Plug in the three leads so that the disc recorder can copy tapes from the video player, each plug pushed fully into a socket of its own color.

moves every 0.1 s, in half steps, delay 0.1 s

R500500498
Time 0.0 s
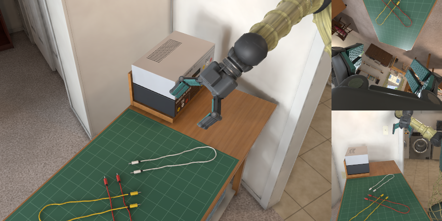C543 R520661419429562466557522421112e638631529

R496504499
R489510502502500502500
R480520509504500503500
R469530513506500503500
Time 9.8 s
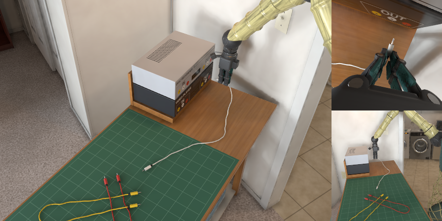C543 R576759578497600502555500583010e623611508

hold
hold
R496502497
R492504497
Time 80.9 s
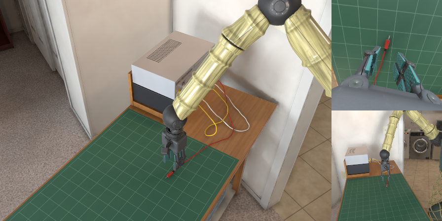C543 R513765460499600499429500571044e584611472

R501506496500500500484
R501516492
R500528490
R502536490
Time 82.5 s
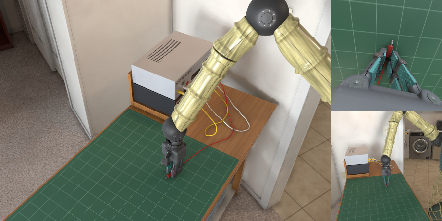C543 R513777458500600499429500571011e576617469

hold
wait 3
R500496500
R502486500
R502468502
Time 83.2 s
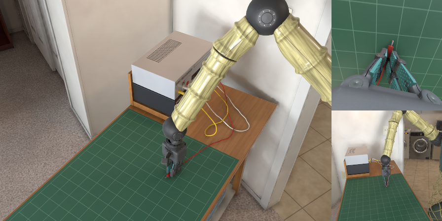C543 R513776458499600499429500571011e576617470

R503450507502500502500
R511434520501504508500
R519428540501512518500
R528428566500528533500
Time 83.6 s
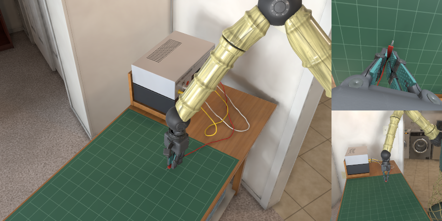C543 R515765461494600499431497572011e584610471

R535430586500542543500
R540432593497554536500
R543434597494562521500
R544434602501566508500
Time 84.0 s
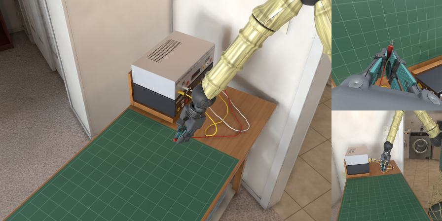C543 R524748483468595505469484594011e607592469

R546434602507568497500
R543432597509568496500
R545436600505570497500
R548448604487566492500
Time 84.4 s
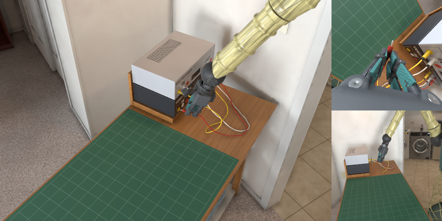C543 R533735502475594522513481597011e611585457

R549464609470560486500
R547482610465548481500e543526618
R540498605466536477500
R522514589477520482500
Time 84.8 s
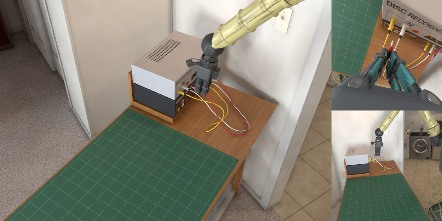C543 R545729529495600505553499585011e621588477

R503530572492508490500
R487536548499502496500
R481532527
R483522513
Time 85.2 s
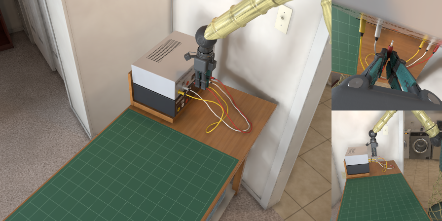C543 R544735540499600500556500583011e617595486

R489512506
hold
hold
hold
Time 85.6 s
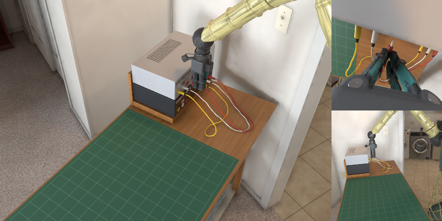C543 R542738542499600501556500583011e614598488

hold
hold
hold
R498498498
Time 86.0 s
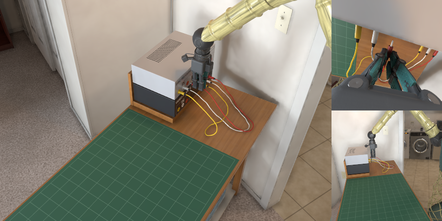C543 R542738542499600501556500583011e614598488

hold
hold
hold
R498500498
R494502497
